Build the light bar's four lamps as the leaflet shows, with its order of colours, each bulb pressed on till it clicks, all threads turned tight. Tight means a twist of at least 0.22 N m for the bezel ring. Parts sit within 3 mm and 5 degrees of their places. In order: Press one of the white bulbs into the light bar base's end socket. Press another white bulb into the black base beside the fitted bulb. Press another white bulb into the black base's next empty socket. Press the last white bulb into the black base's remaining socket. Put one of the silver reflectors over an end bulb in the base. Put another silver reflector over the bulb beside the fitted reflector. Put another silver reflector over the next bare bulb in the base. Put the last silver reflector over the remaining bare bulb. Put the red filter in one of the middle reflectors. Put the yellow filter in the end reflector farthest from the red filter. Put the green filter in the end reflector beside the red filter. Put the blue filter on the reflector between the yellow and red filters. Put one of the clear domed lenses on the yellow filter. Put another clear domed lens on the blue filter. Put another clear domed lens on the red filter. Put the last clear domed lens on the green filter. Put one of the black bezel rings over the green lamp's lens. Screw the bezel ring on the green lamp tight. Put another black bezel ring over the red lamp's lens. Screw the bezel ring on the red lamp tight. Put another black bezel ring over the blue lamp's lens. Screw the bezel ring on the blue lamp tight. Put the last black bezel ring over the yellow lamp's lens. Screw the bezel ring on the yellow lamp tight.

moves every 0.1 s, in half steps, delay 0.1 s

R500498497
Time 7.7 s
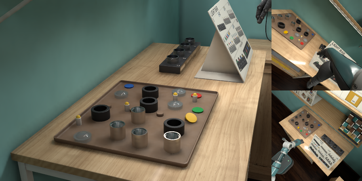C523 R615563536500600499405500530096t515488623i521606624m504606625r487607622l472604602e721512533

Rm500498500
Ri498500500m500481499r500489501l500498501
R500500497i496500500m500456485r500458494l502476507
Ri495500500m502445462r502437467l506446496
Rm502460457r503450448l507439468
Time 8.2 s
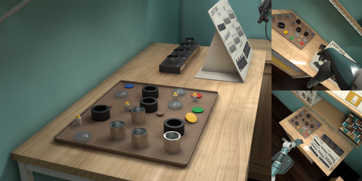C523 R615563536500600499405500530080t515488623i517606624m504560609r488562613l474576609e721512533

Ri498500500m502483469l505462455
Rl501489465
Rm500499494l500500486
Rm500500496r500501495l501500495
